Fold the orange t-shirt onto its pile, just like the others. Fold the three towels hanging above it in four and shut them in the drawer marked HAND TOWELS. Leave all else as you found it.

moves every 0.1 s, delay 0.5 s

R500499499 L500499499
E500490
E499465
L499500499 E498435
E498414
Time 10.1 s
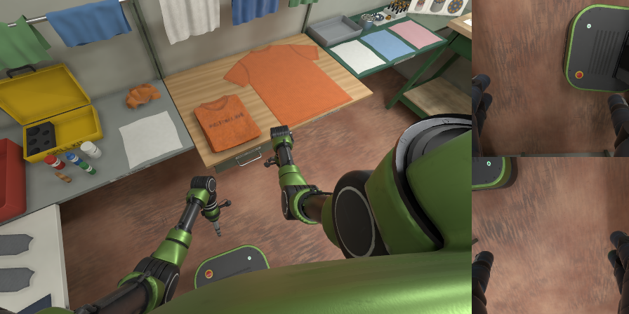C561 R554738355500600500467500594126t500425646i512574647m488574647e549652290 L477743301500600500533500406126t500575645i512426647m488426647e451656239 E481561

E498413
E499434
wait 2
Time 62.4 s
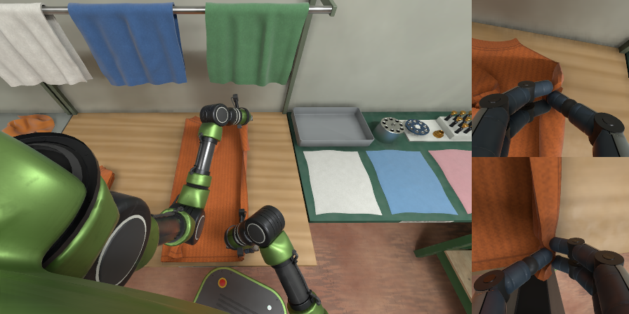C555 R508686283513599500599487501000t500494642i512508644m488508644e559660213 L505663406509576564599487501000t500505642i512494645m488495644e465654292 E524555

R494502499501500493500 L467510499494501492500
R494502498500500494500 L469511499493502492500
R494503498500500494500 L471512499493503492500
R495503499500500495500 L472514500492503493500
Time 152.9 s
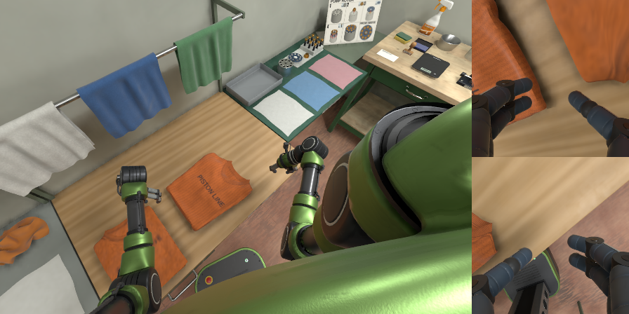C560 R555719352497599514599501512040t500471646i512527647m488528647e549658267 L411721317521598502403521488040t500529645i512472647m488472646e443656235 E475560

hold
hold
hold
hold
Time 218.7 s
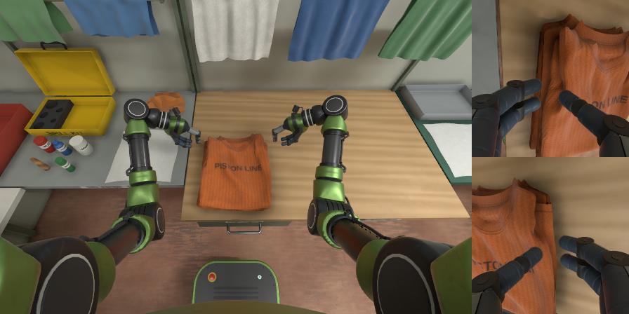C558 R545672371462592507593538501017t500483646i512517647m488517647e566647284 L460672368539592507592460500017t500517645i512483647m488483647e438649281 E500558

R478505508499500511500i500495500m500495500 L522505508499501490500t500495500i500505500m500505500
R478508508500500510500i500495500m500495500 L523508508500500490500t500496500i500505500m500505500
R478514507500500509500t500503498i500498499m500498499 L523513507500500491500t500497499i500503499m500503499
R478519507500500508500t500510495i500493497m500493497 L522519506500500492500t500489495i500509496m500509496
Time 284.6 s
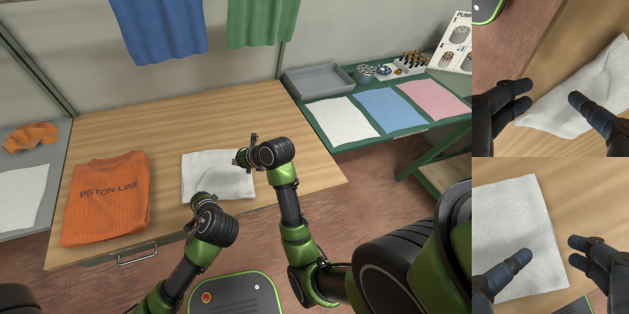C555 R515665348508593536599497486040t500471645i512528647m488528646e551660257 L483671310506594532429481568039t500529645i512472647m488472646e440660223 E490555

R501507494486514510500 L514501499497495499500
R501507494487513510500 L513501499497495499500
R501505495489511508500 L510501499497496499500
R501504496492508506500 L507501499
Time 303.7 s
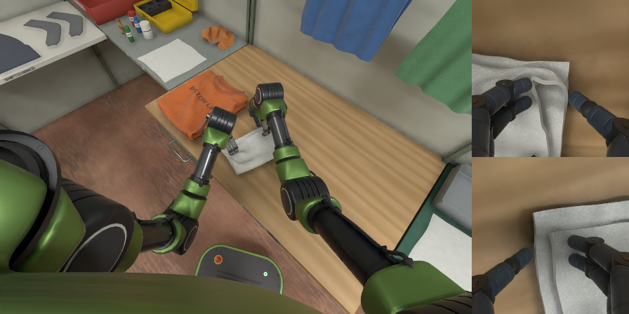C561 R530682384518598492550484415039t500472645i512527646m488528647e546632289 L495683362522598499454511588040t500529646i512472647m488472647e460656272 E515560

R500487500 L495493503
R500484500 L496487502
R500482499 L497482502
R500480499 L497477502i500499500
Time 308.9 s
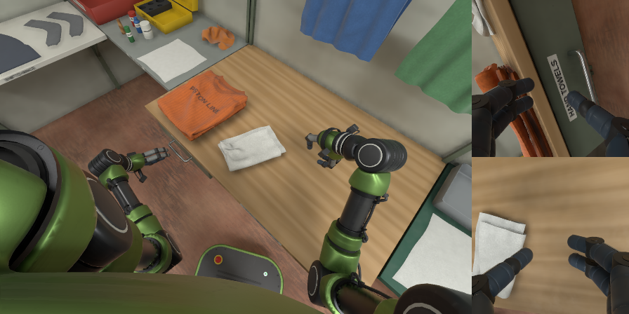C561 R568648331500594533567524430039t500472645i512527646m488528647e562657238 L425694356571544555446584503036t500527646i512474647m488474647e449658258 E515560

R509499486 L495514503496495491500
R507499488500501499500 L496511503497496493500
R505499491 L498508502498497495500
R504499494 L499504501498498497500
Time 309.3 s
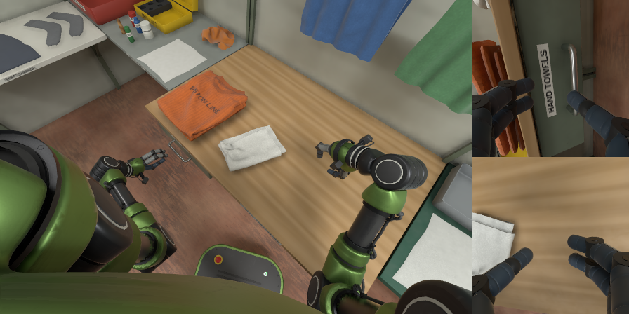C561 R574647322501594535567526430039t500472645i512527646m488528647e561658232 L421704359572533561465593492036t500527646i512474647m488474647e444658263 E515560

L499502500
hold
hold
R500500499
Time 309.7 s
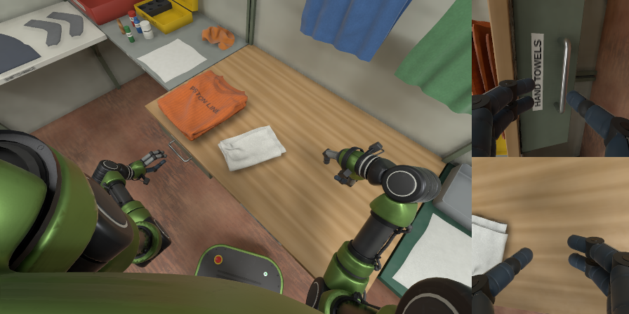C561 R578647317502593536566526430039t500472645i512527646m488528647e560658228 L419709361571527565478596485035t500526646i512475647m488474647e440657266 E515560

hold
L501499499
hold
hold
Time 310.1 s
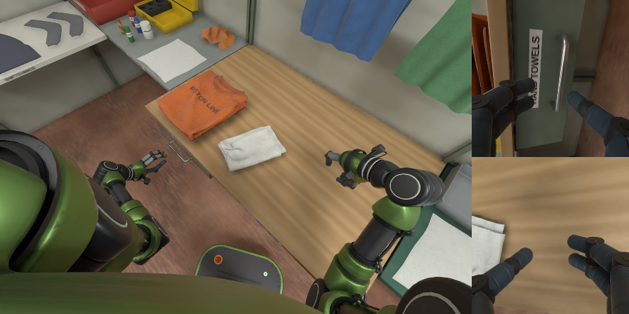C561 R579646316502593536566526429039t500472645i512527646m488528647e560658228 L418711361571526566481597483035t500526646i512475647m488474647e439657267 E515560

R500500499
hold
L500499499
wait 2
L501500500
L501502501m500501500
L502504503
L503506505t500499500i500501500m500502500
L505509508m500501500
L507511510
L508511512
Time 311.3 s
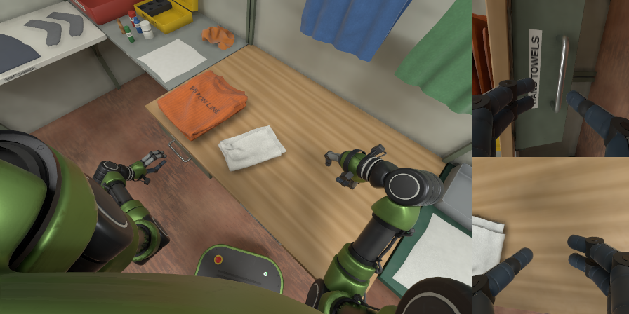C561 R578647316502593536566526429039t500472645i512527646m488528647e560658228 L418711361571526566481597482035t500526646i512475647m488474647e439657267 E515560

L510511512500499499500t500499500
L511510512
L511509512m500501500
L512507512i500501500
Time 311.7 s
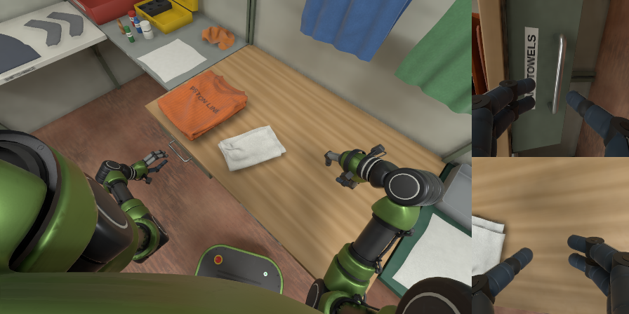C561 R578647316502593536566526429039t500472645i512527646m488528647e560658228 L419713363571526566481597483033t500526646i512475647m488476647e439656268 E515560

L513506512
L514505512
L514504512t500499500m500501500
L512503510i500501500
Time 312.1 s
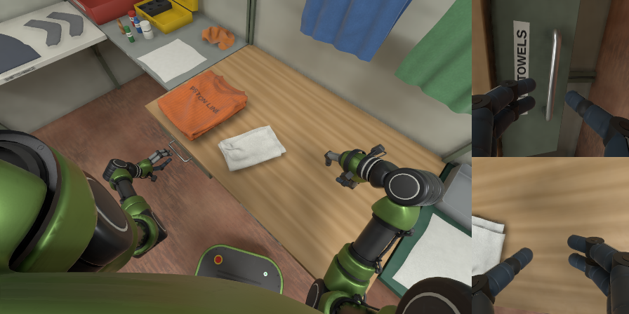C561 R578647316502593536566526429039t500472645i512527646m488528647e560658228 L422717368571525566482597482032t500525646i512476647m488476647e437656271 E515560

L510502508
L507501505
L505500504
hold
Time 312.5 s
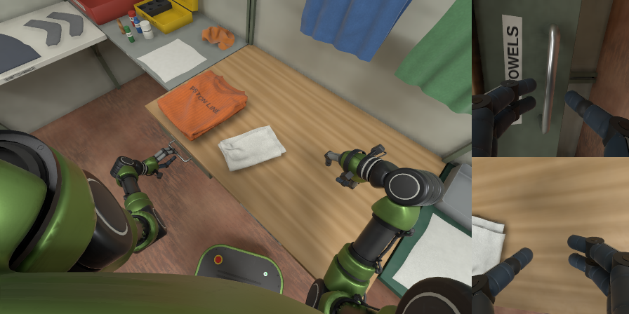C561 R578647316502593536566526429039t500472645i512527646m488528647e560658228 L426720372571525566482597482031t500525646i512476646m488477647e437655274 E515560

hold
hold
Lt500495500i500505500m500505500
hold
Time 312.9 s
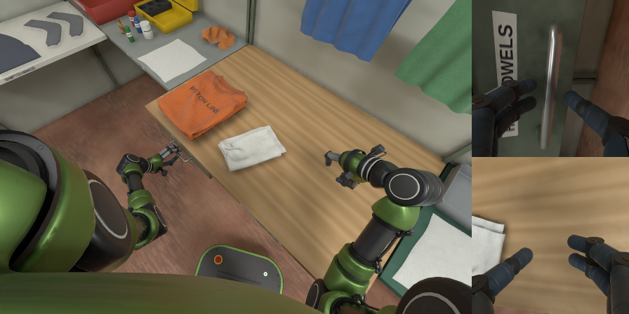C561 R578647316502593536566526429039t500472645i512527646m488528647e560658228 L431721376571525566482597482029t500524645i512477646m488477647e437655276 E515560

Lt500499500i500501500m500501500
Lt500495498i500504499m500505498
Lt500497500i500503500m500504500
Lt500496500i500504500m500505500
Lt500497501i500504501
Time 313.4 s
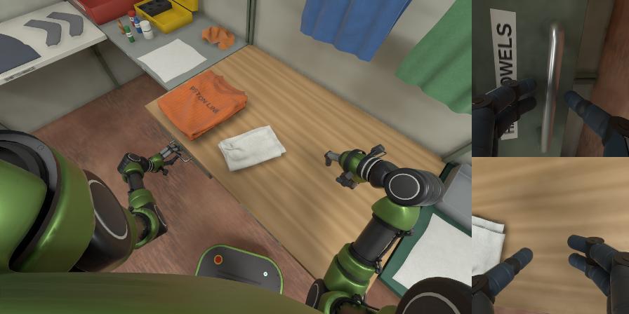C561 R578647316502593536566526429039t500472645i512527646m488528647e560658228 L431721377571525566482597482028t500523646i512478646m488478647e437654276 E515560

Lt500497499i500503499m500503499
Lt500489496i500508497m500508497
Lt500498499i500502499m500502499
Lt500495498i500505499m500504499
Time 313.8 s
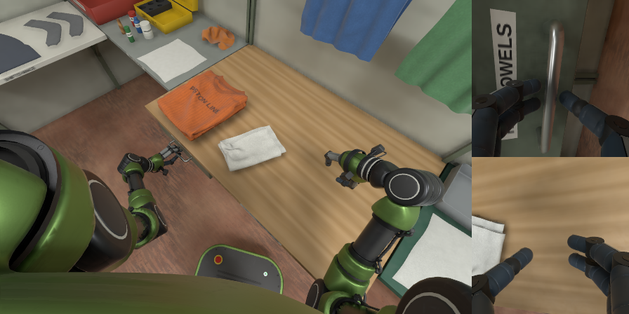C561 R578647316502593536566526429039t500472645i512527646m488528647e560658228 L431721377571525566482597482019t500519645i512482646m488482646e437654276 E515560

Lt500500503i500501502m500501502
hold
Lt500500502i500502501m500502501
Lt500496500i500504500m500504500
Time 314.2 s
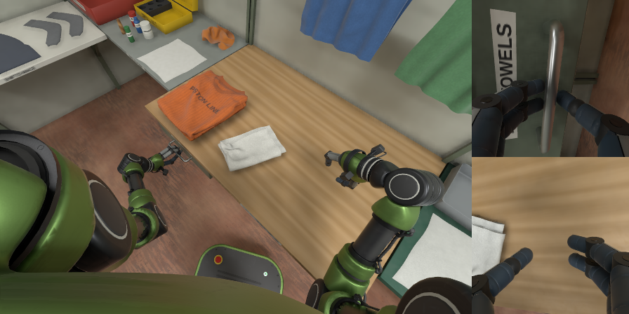C561 R578647316502593536566526429039t500472645i512527646m488528647e560658228 L431721376571525566482597482008t500513644i512487645m488488646e437654276 E515560

Lt500495500i500505500m500505500
Li500504500
Lt500493497i500505498m500505498
Lt500486492i500510495m500510495
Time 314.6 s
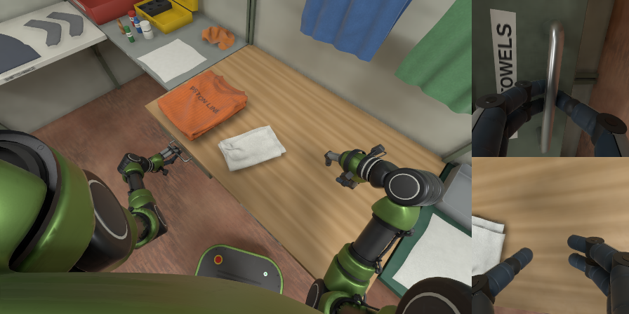C561 R578647316502593536566526429039t500472645i512527646m488528647e560658228 L431721376571525566482597482002t500510645i512490646m488491646e437654276 E515560

Lt500481488i500514492m500514492
Lt500483489
Lt500483490i500513493m500513493
Li500513494
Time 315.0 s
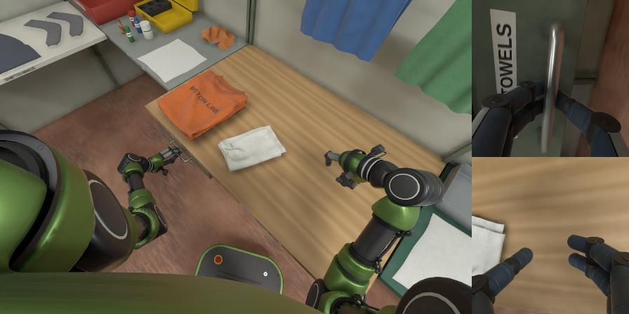C561 R578647316502593536566526429039t500472645i512527646m488528647e560658228 L431721376571525566482597482000t500506646i512494647m488495647e437654276 E515560

hold
Li500512494
hold
L498497497
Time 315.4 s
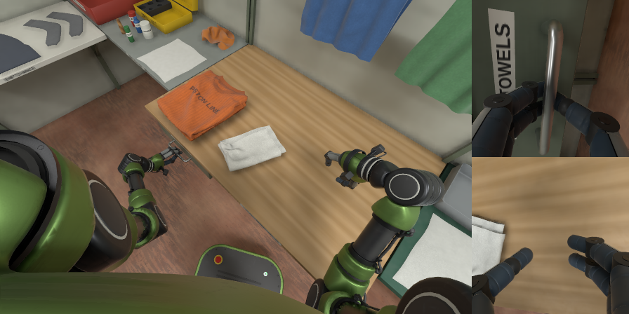C561 R578647316502593536566526429039t500472645i512527646m488528647e560658227 L431722376571525566482597482000t500503643i512497645m488498645e437654276 E515560

L497497496
L495497494
L494497493
L493497493
L493498493
L494498493
L494497494
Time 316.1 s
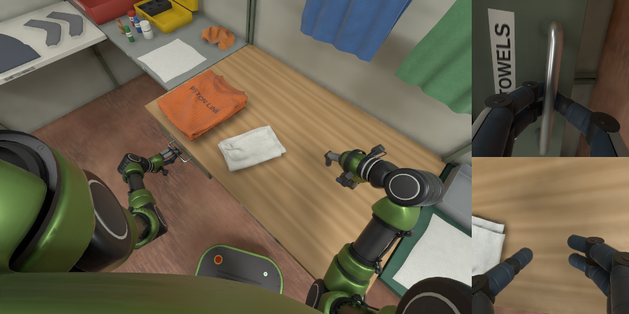C561 R578647315502593536566526429039t500472645i512527646m488528647e560658227 L431721376571525566482597482000t500503643i512498645m488498645e437654276 E515560

L494497494
L494497494
L493497493
L493497493
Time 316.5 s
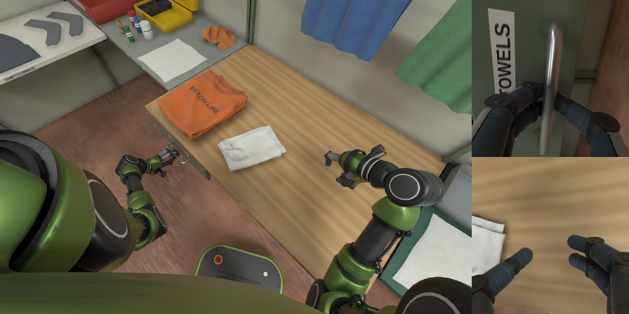C561 R578647315502593536566526429039t500472645i512527646m488528647e560658227 L429722374571525566482597482000t500503643i512497645m488498645e437655275 E515560

L493497493
L494497494
L494497494
L493497493
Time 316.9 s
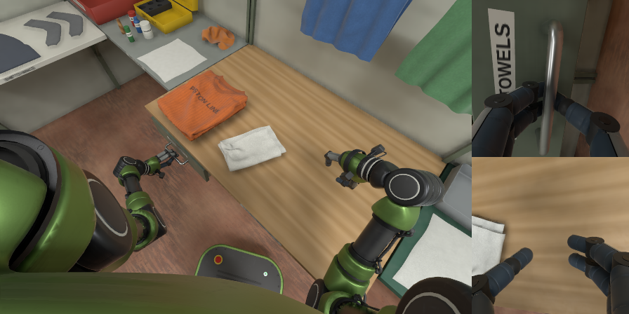C561 R578647315502593536566526429039t500472645i512527646m488528647e560658227 L428721373571525566482597482000t500503643i512498645m488498645e437655274 E515560

L494497494
hold
hold
hold
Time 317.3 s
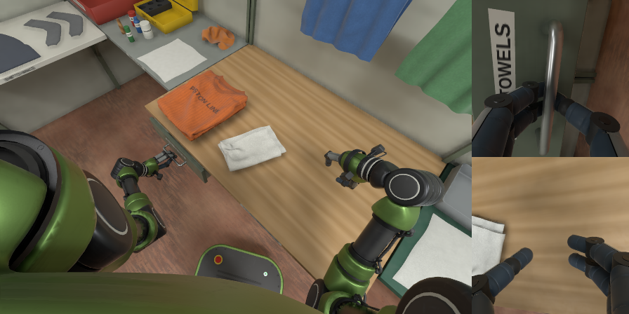C561 R578647315502593536566526429039t500472645i512527646m488528647e560658227 L426721371571525566482597482000t500503643i512498645m488498645e437655274 E515560

hold
L498497498
L496497496
L494497494
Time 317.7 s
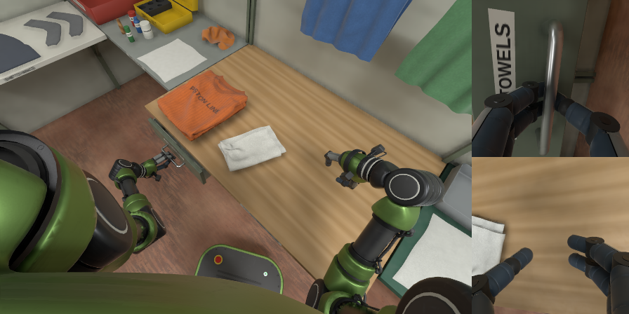C561 R578647316502593536566526429039t500472645i512527646m488528647e560658227 L424721370571525566482597482000t500503643i512498645m488498645e437655273 E515560

L491497492
L489497489
L487497487
L485497486
L485497486
L484497486
L484497486
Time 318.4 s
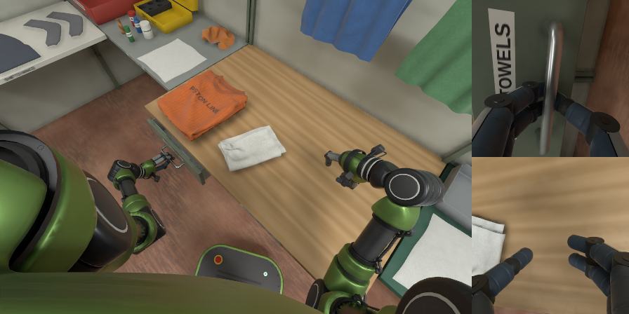C561 R578647316502593536566526429039t500472645i512527646m488528647e560658227 L423721368571525566482597482000t500503643i512498645m488498645e436655273 E515560

L484497486
L484497486
L484497486
L484497486
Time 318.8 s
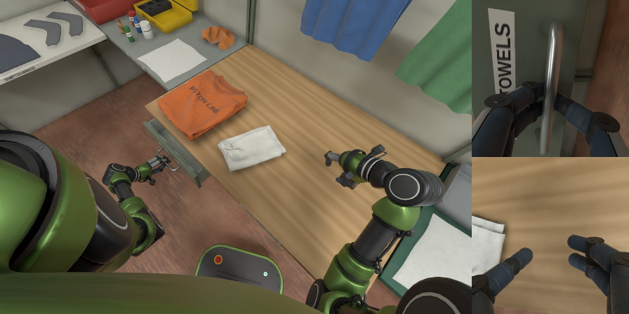C561 R578647316502593536566526429039t500472645i512527646m488528647e560658227 L419721365571525566482597482000t500503643i512498645m488498645e435655272 E515560

L484497486
L484497486
L484497486
L484497486
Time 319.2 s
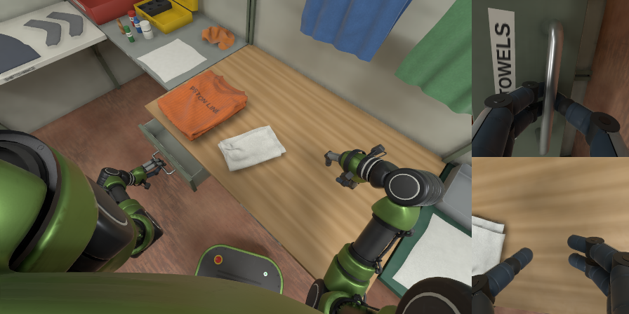C561 R578647316502593536566526429039t500472645i512527646m488528647e560658227 L414721360571525566482597482000t500503643i512498645m488498645e434655271 E515560

L484497486
L484497486
L484497487
L483497487
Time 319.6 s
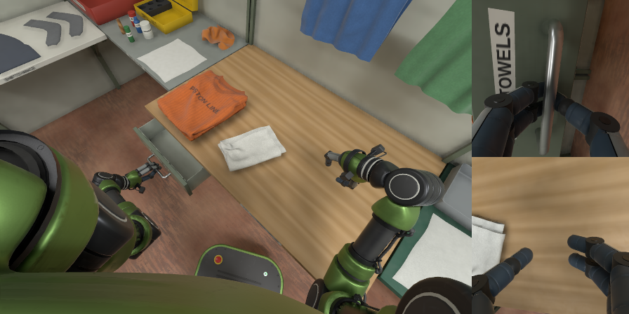C561 R578647316502593536566526429039t500472645i512527646m488528647e560658227 L410721356571525566482597482000t500503643i512498645m488498645e433655270 E515560

L483497486
L483497486
L483497486
L483497487
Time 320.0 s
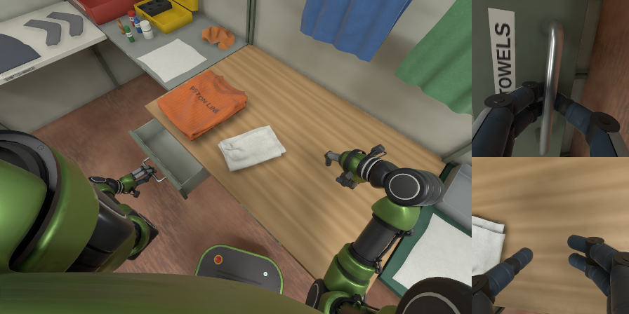C561 R578647316502593536566526429039t500472645i512527646m488528647e560658227 L405722351571525566482597482000t500503643i512498645m488498645e431655269 E515560

L483497487
L484497487
L485497488
L487497490
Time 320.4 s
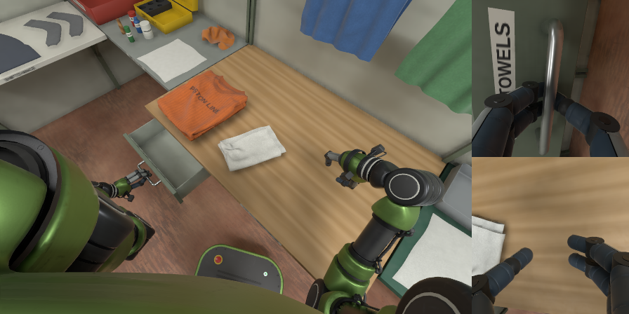C561 R578647316502593536566526429039t500472645i512527646m488528647e560658228 L400722346571525566482597482000t500503643i512498645m488498645e429654269 E515560

L490497493
L493497495
L495497497
hold
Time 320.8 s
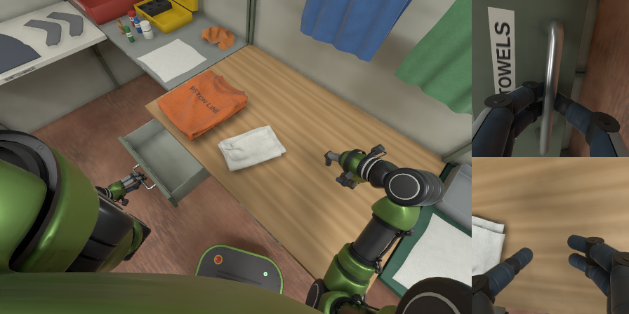C561 R578647316502593536566526429039t500472645i512527646m488528647e560658228 L395722342571525566482597482000t500503643i512498645m488498645e426653269 E515560

hold
hold
L496497498
L494497497
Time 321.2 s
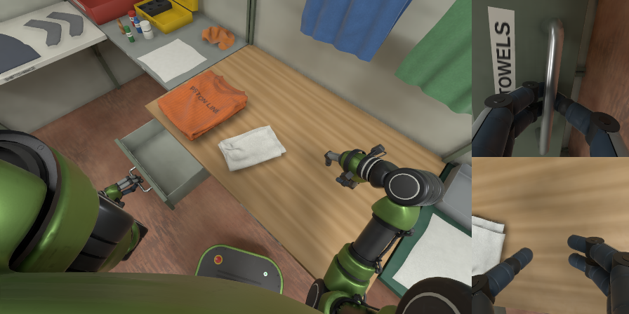C561 R578647316502593536566526429039t500472645i512527646m488528647e560658228 L392722339571525566482597482000t500503643i512498645m488498645e424653269 E515560

L493497495
L492497494
L492497494
L492497494
L492497495
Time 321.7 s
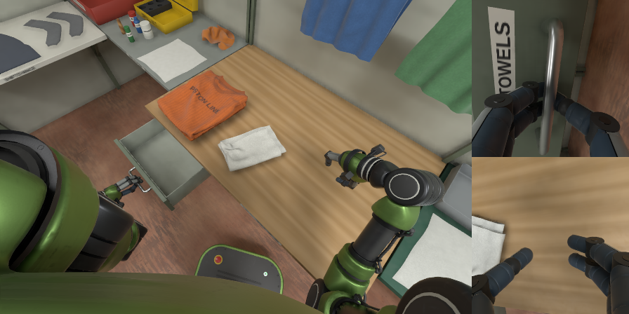C561 R578647316502593536566526429039t500472645i512527646m488528647e560658228 L392722339571525566482597482000t500503643i512498645m488498645e424653268 E515560

L492497495
L492497494
L492497494
L492496494
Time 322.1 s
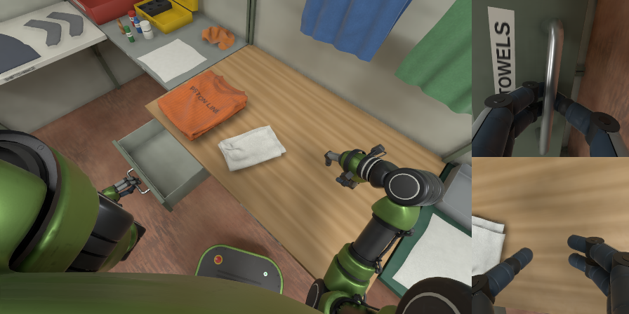C561 R578647316502593536566526429039t500472645i512527646m488528647e560658228 L390722337571525566482597482000t500503643i512498645m488498645e423653268 E515560

L492496494
L492497494
L492497494m500512494
L492497494
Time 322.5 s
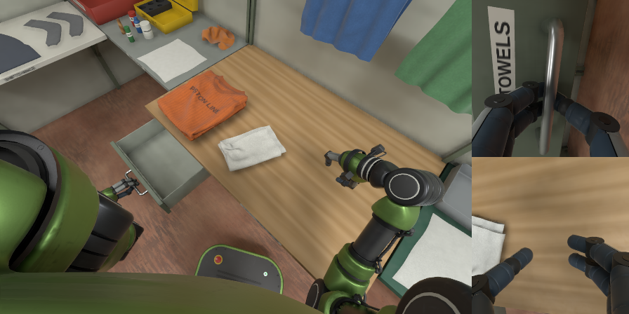C561 R578647316502593536566526429039t500472645i512527646m488528647e560658228 L388722336571525566482597482000t500503643i512498645m488498645e422652268 E515560

L492497494
L492497494
L492497494
L492497494
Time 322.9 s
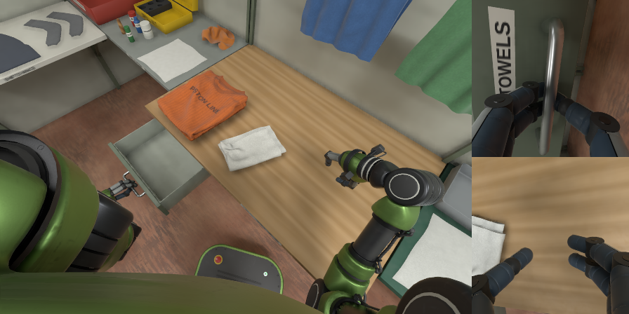C561 R578647316502593536566526429039t500472645i512527646m488528647e560658228 L386722334571525566482597482000t500503643i512498645m488498645e421652268 E515560

L492497494
L492496494
L492496494
L492497494
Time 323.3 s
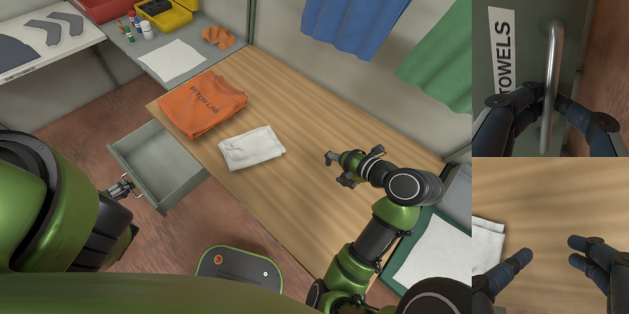C561 R578647316502593536566526429039t500472645i512527646m488528647e560658228 L385722332571525566482597482000t500503643i512498645m488498645e419651268 E515560

L492497494
L492497494
L492496494
L492497494
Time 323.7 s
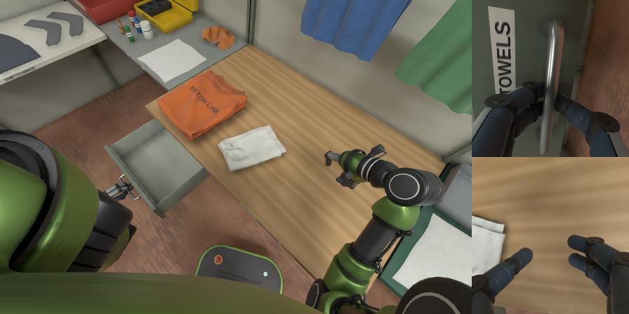C561 R578647316502593536566526429039t500472645i512527646m488528647e560658228 L383721330571525566482597482000t500503643i512498645m488498645e418651268 E515560

L492497494
L492497494
L492496494
L492496495
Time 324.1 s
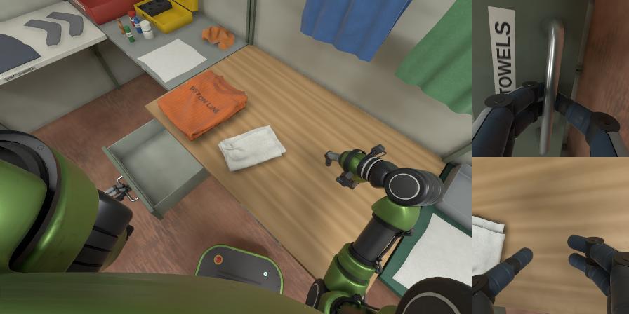C561 R578647316502593536566526429039t500472645i512527646m488528647e560658228 L381721329571525566482597482000t500503643i512498645m488498645e416650267 E515560

L492497495
L492497494
L492496494
L492496494
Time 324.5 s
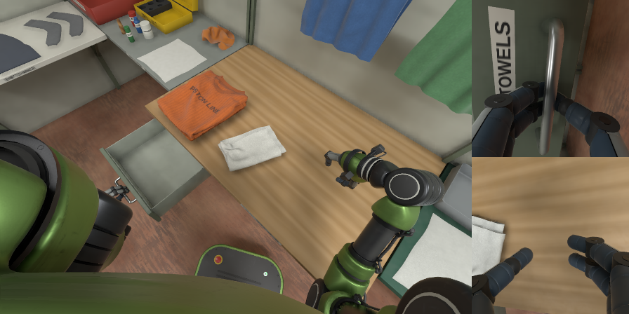C561 R578647316502593536566526429039t500472645i512527646m488528647e560658228 L379722327571525566482597482000t500503643i512498645m488498645e415650267 E515560

L492496494
L492497494
L492497494
L492496494
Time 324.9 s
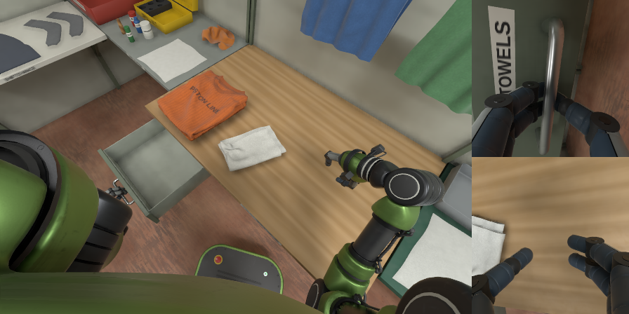C561 R578647316502593536566526429039t500472645i512527646m488528647e560658228 L378722325571525566482597482000t500503643i512498645m488498645e413649267 E515560

L492496494
L492497494
L492497494
L492496494
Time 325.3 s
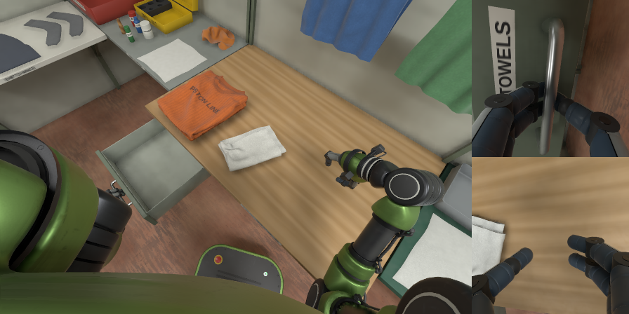C561 R579647316502593536566526429039t500472645i512527646m488528647e560658228 L376721324571525566482597482000t500503643i512498645m488498645e411648267 E515560

L491496494
L492496495
L494497496
hold
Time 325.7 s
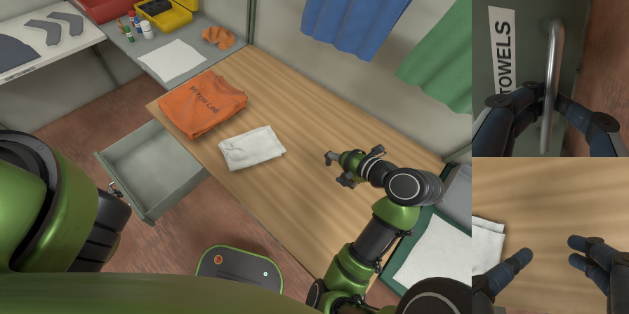C561 R579647316502593536566526429039t500472645i512527646m488528647e560658228 L374721322571525566482597482000t500503643i512498645m488498645e410647266 E515560

hold
hold
L501499499500500500500
hold
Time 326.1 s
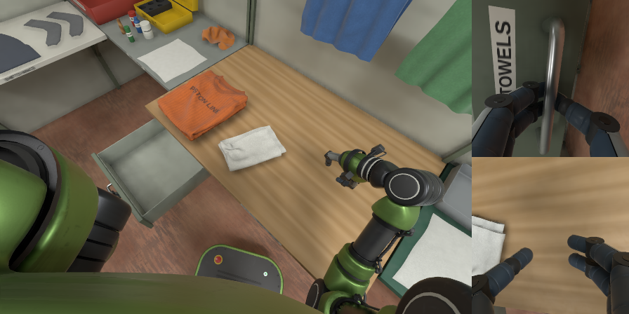C561 R579647316502593536566526429039t500472645i512527646m488528647e560658228 L372721320571525566482597482000t500503643i512498645m488498645e408646266 E515560

hold
hold
Lt500486492i500510495m500510495
Lt500495498i500503499m500502499
Lt500505502i500495502m500495502
Lt500511502i500489502m500489502
Lm500490501
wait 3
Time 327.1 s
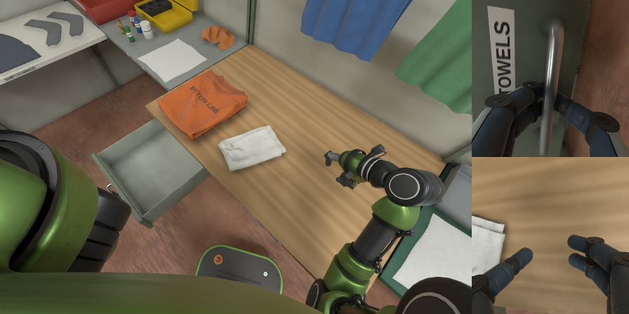C561 R579647316502593536566526429039t500472645i512527646m488528647e560658228 L372722320571525566482597482000t500503643i512498645m488498645e407646266 E515560

Lt500502500i500498500m500498500
Lt500506500i500494500m500494500
Li500495500m500495500
hold
